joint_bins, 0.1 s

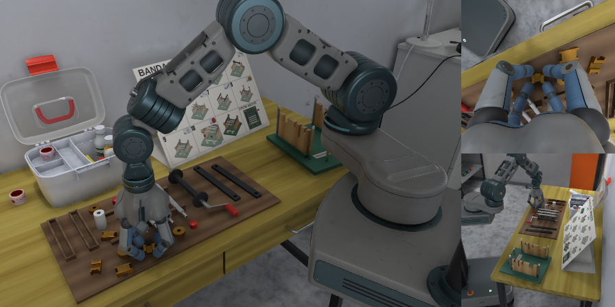R joints 39 -85 50 89 0 40 48, 492 211 26, 0 0 -100, 100 -3 0, 31, tips 0 -25 158, 25 0 158, 0 25 158, -26 0 157. Torso joints 582. Base. Camera 32 637 624, 44 -73 -52, -86 -52 0

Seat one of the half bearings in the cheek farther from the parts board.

128 128 128 128 128 128 128 24 128 129 127 130 128 127 128 130 127 126 128 127 128 128 128 128
